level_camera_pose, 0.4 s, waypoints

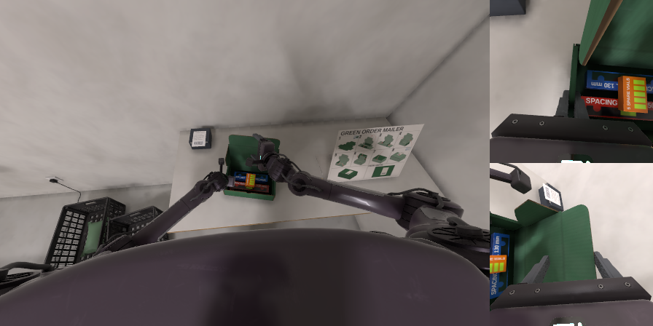R 42 571 428, -37 45 81, 6 -86 51, 86. L -97 781 367, 6 88 46, 99 0 -13, 9. Base. Head -5 59. Camera 1635, 0 86 51, 100 0 0
R511643357463545581506414551086 L476695342506588546599500487009 B500500500 E500500

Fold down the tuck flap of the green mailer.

R510651347464523590503404526085 L476695342506588546599500487000 E499500
